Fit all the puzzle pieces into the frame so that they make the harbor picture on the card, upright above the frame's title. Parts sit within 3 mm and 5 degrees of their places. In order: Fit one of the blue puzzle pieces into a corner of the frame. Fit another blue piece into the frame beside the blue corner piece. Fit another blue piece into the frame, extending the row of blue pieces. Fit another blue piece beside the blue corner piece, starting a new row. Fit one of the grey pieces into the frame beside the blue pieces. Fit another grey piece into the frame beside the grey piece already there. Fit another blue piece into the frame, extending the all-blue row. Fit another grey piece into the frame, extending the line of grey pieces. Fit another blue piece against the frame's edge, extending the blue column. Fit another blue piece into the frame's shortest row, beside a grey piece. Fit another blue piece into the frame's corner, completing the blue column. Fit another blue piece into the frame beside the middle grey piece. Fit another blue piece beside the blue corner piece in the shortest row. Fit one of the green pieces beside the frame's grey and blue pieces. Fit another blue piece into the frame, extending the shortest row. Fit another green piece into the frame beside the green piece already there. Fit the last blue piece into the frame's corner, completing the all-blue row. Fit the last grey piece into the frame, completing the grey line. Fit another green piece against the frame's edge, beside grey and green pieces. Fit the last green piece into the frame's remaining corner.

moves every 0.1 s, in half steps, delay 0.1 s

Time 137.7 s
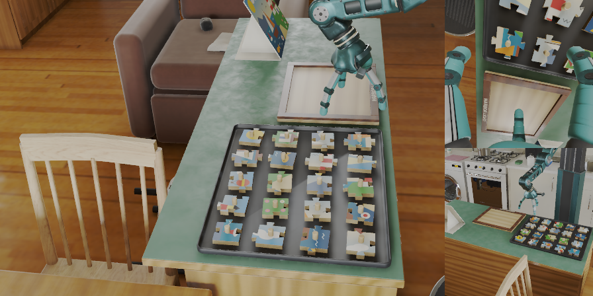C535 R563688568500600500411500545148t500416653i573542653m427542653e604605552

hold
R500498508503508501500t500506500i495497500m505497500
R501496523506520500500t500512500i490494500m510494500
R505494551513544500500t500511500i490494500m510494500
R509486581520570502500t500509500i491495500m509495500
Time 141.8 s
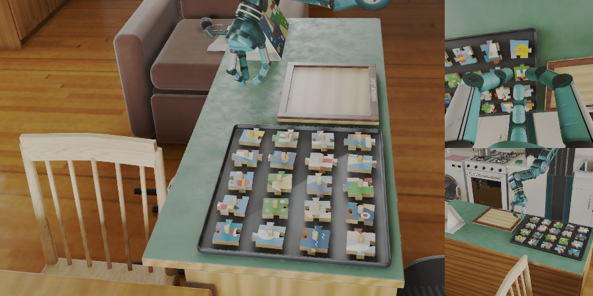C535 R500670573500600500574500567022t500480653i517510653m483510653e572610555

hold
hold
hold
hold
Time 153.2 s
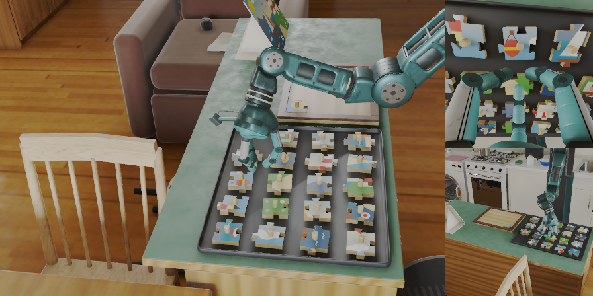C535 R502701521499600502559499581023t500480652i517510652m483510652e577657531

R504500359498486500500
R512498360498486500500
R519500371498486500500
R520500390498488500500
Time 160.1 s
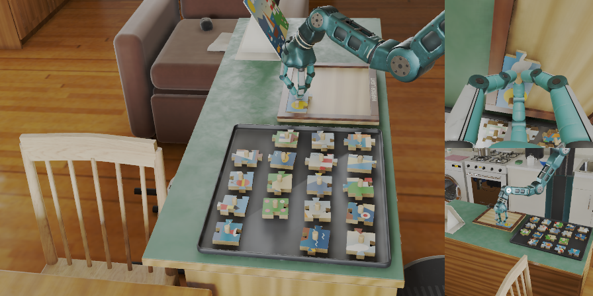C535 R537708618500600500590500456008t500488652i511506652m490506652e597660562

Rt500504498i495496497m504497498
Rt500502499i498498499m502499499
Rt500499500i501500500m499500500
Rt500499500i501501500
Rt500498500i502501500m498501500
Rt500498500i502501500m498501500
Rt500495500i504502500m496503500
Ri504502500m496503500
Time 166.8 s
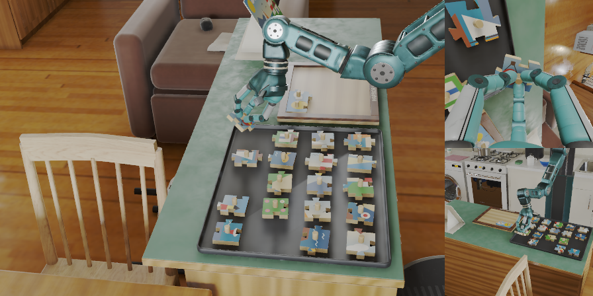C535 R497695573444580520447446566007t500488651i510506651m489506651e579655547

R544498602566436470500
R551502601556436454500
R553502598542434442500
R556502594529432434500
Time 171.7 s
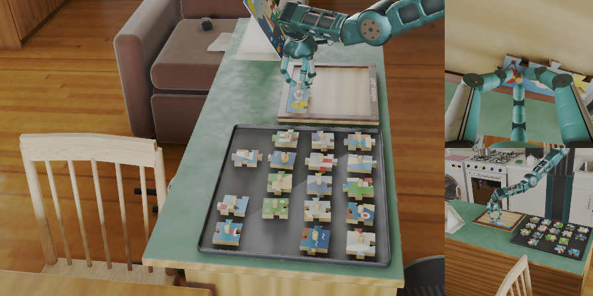C535 R540707633500600500457500410022t500481653i517510653m483510652e580640572

R490468486500496502500
R471474457502490502500
R448486421504480503500
R434494392504472503500
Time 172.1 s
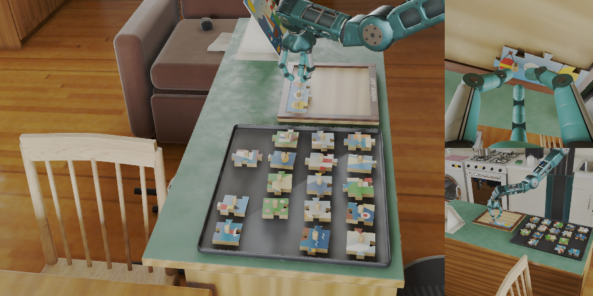C535 R537701629499600501460500408022t500481653i517510653m483510652e580643569

R435498374504470503500
R447502366502468502500
R458502361502468502500
R470500359500468502500
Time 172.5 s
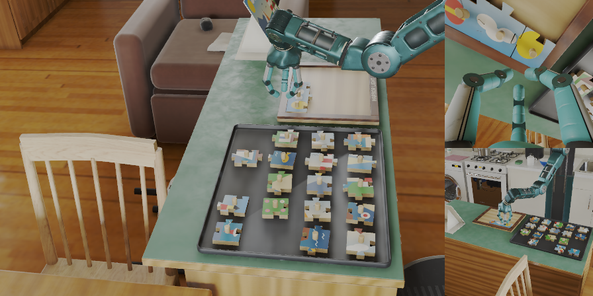C535 R524701603497600503481503402022t500481653i517510653m483510652e580653553

R480500357500468500500
R493502355498466498500
R503502355498466498500
R517502355498466498500
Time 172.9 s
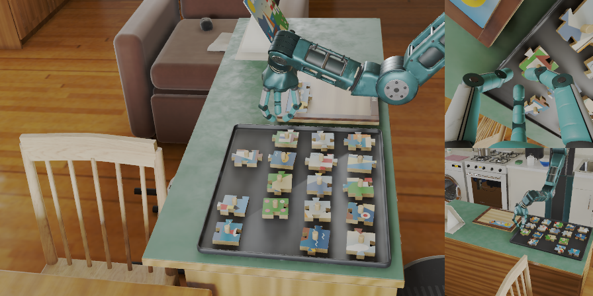C535 R519701573496600503505503400022t500481653i517510653m483510652e584661537

R529500359498464498500
R543500361496462497500
R552500367497462495500
R558500380497466495500
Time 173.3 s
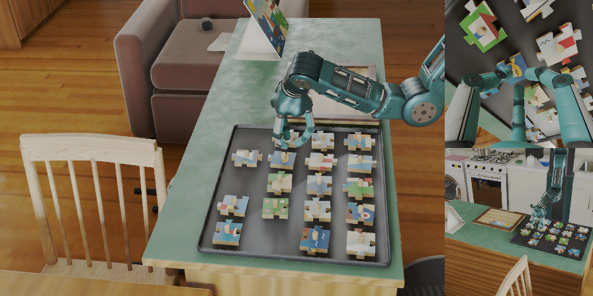C535 R525701542496600502531503405022t500481653i517510653m483510652e594668524

R559500398497468495500
R548506429499476496500
R531512460499486496500
R513516484498494498500
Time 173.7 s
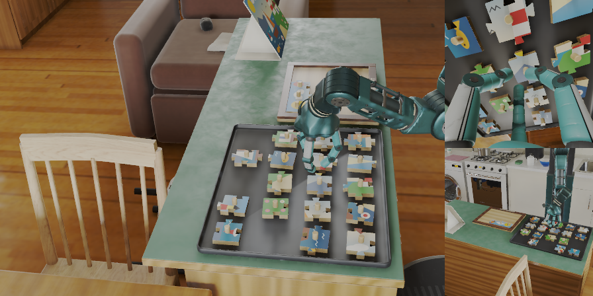C535 R537701520499600501552501415022t500481653i517510653m483510652e605672518

R503516496
R500512500
hold
hold
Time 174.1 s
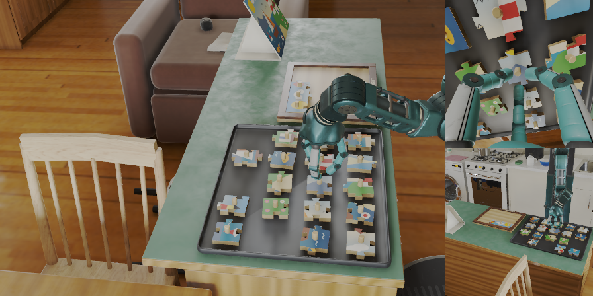C535 R539704518500600500555500416022t500481653i517510653m483510652e607673518

R498512502
R496526501t500502500i498499500m502499500
R496530499t500503499i496498498m504498499
R498524500t500502500i498499500m502499500
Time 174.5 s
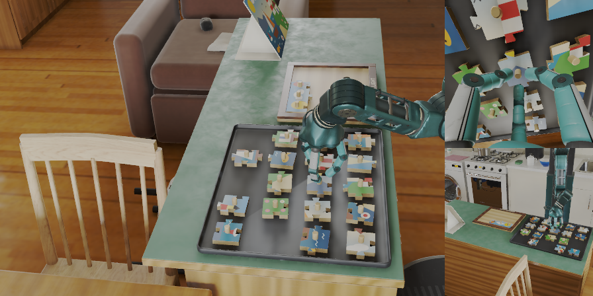C535 R538707518500600500555500416022t500481653i517510653m483510652e608673518

R500514500t500505500i496498500m504498500
hold
Rt500505500i496498500m504498500
Rt500502499i497498499m503498499
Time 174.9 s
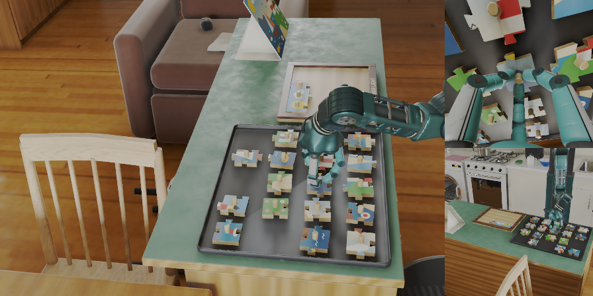C535 R538710518500600500554500416012t500486652i513507653m487507652e609673518

Rt500505497i493496496m507496496
Rt500508496i489494494m510494494
Rm510494494
R500498500
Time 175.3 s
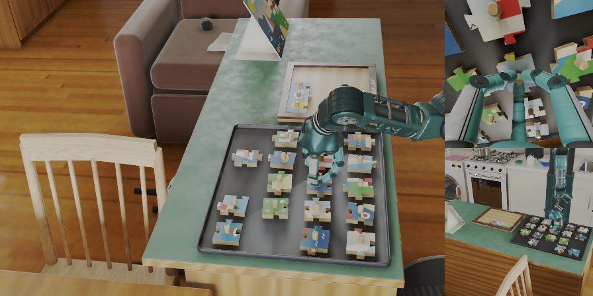C535 R538710518500600500554500416008t500488652i511506652m489506652e609673519

R500484500
R500470500
R495456503500506502500
R488450512499514506500
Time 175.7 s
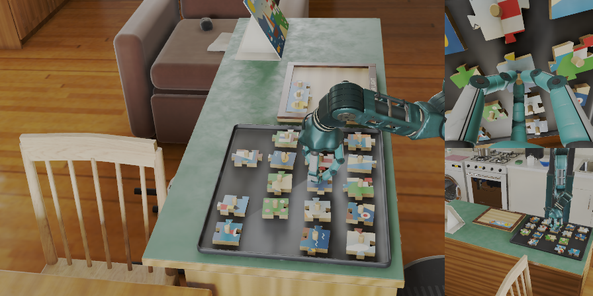C535 R538707518500600500554500416007t500488652i510506652m489506651e608673518

R464456533497538518500
R441472553495564530500
R426482567490582535500
R421488572486588538500
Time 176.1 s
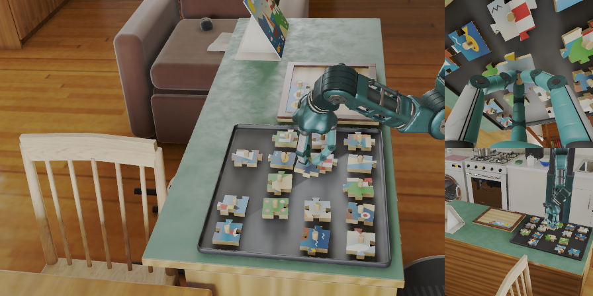C535 R531699525487599500530504405007t500488652i510506652m489506651e601671519

R423490575483590540500
R425492575479590541500
R429492576473590540500
R433494574467590539500
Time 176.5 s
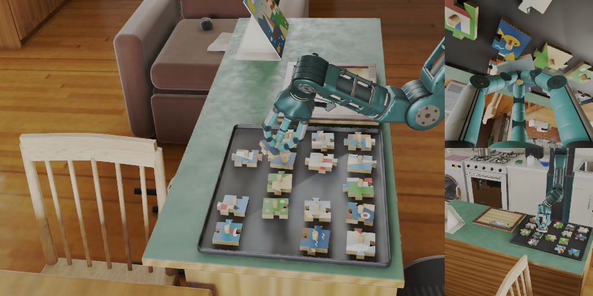C535 R513696540460592505466490407007t500488652i510506652m489506651e591667523

R441496576461588538500
R449496575457588538500
R462496575452590535500
R472498572448588532500
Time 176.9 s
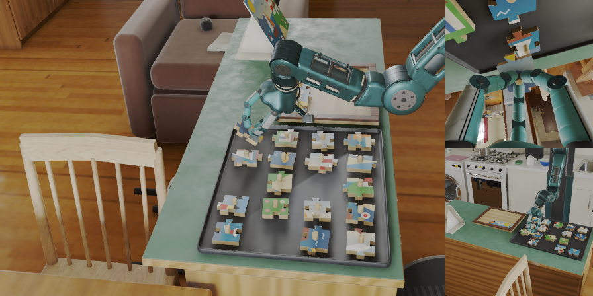C535 R500695557442580513425454452007t500488652i510506652m489506651e583661531

R487498571445588530500
R501498569441588525500
R518500566438588518500
R533500562437588514500
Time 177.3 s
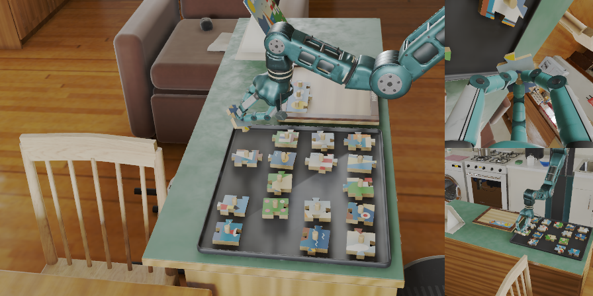C535 R496695572437575523430433526007t500488652i510506652m489506651e580657542

R547500558438588508500
R560500554439588502500
R571502548442588495500
R580506545447590491500
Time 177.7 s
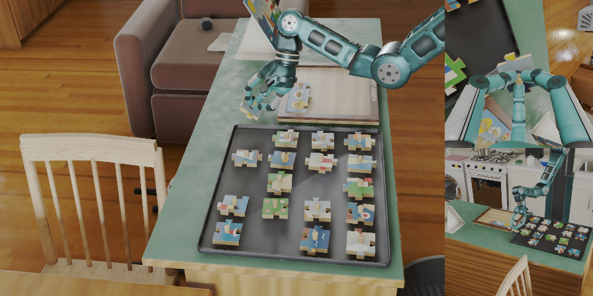C535 R506695585448582525473457586007t500488652i510506652m489506651e586657553

R586506542452590486500
R593508539454590482500
R597508538457588479500
R599512536459588475500
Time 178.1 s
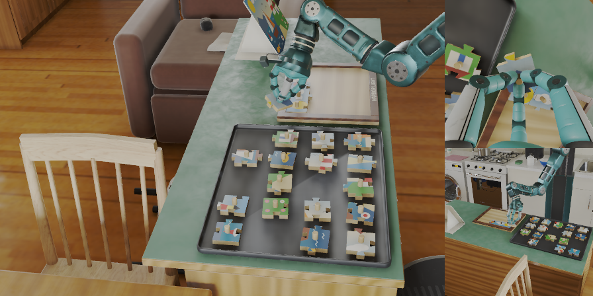C535 R525696594472594519533491594007t500488652i510506652m489506651e594660558

R590512531468578475500
R577512525475566478500
R552516516484544483500
R527520508491524491500
